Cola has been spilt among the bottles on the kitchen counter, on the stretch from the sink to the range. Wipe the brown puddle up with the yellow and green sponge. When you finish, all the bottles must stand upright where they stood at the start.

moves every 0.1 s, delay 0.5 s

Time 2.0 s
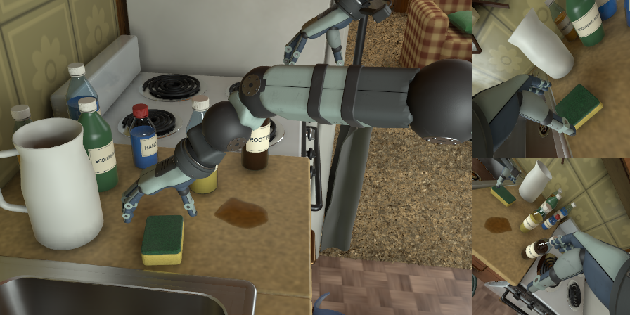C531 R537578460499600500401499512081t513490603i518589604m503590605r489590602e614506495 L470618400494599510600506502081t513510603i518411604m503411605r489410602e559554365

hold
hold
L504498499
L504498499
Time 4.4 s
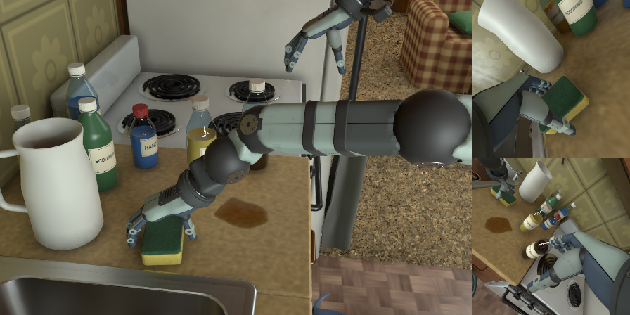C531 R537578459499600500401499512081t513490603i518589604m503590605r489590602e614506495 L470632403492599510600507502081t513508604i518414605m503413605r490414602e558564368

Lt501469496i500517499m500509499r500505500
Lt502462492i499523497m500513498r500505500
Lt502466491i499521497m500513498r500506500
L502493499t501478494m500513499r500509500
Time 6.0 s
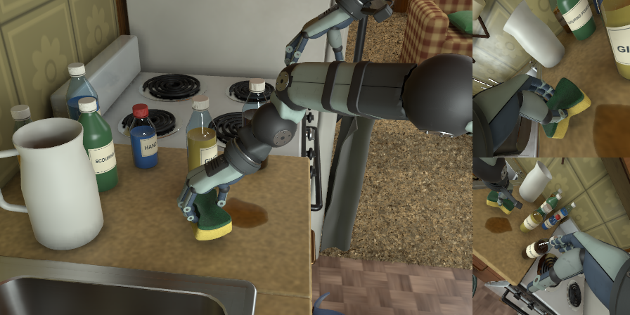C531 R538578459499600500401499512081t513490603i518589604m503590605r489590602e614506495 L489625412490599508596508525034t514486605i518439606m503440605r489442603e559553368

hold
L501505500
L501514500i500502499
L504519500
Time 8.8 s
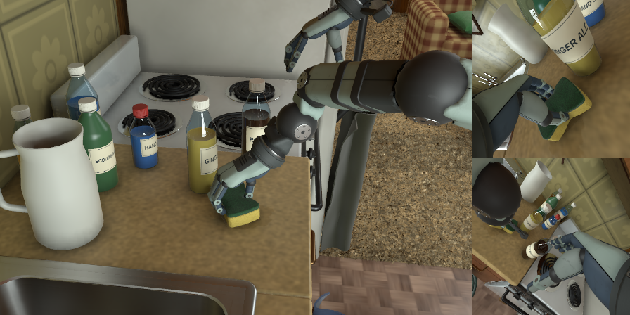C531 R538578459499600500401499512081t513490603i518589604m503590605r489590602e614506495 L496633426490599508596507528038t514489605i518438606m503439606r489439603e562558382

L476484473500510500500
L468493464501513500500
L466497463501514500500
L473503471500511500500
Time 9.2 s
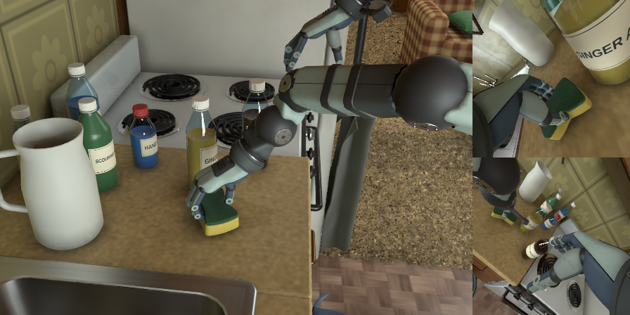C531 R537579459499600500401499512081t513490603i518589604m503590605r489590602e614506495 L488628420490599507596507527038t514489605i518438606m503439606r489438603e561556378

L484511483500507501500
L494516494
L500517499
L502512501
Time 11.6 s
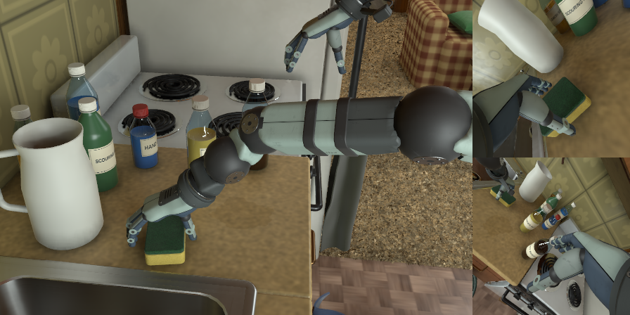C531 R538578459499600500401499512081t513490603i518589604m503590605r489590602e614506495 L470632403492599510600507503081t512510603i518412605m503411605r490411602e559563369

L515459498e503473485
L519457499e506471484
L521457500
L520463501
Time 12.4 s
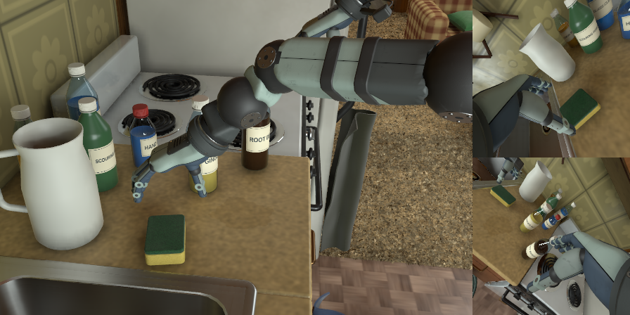C531 R537578459499600500401499512081t513490603i518589604m503590605r489590602e614506495 L477604401492599510600508503081t512510603i518412605m503411605r490411602e562541358

L501500499
hold
hold
hold
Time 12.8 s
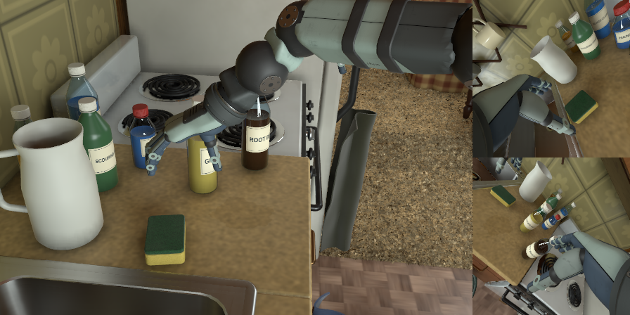C531 R538578459499600500401499512081t513490603i518589604m503590605r489590602e614506495 L482596401492599510600508503081t512510603i518412605m503411605r490411602e564535356

hold
hold
hold
hold
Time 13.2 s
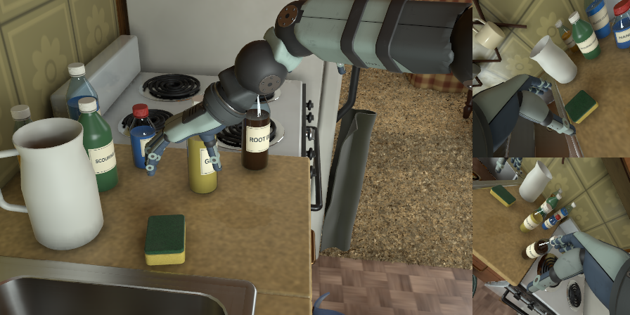C531 R537578459499600500401499512081t513490603i518589604m503590605r489590602e614506495 L481596401492599510600508503081t512510603i518412605m503411605r490411602e564535356

hold
hold
hold
hold
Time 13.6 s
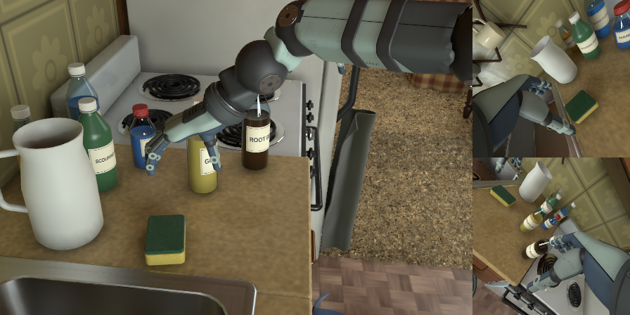C531 R537578459499600500401499512081t513490603i518589604m503590605r489590602e614506495 L481596401492599510600508503081t512510603i518412605m503411605r490411602e564535356

hold
hold
hold
hold
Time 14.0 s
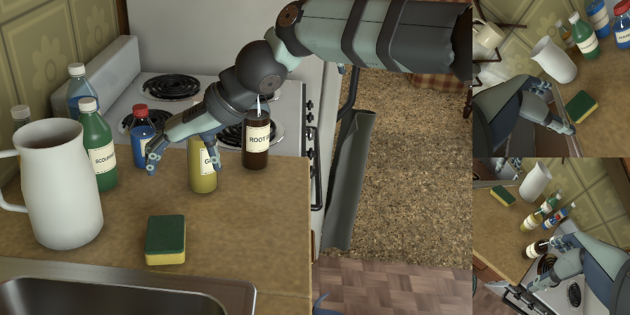C531 R537578459499600500401499512081t513490603i518589604m503590605r489590602e614506495 L481596401492599510600508503081t512510603i518412605m503411605r490411602e564535356

hold
hold
hold
hold
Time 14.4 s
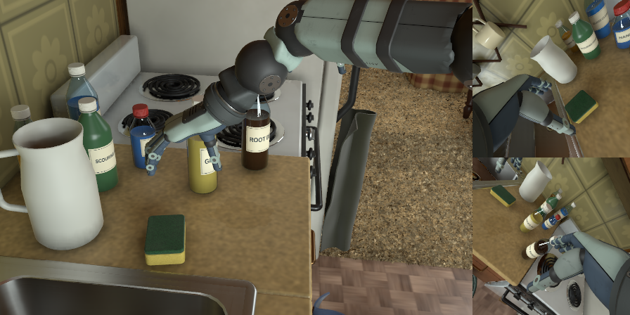C531 R537578459499600500401499512081t513490603i518589604m503590605r489590602e614506495 L481596401492599510600508503081t512510603i518412605m503411605r490411602e564535356

done
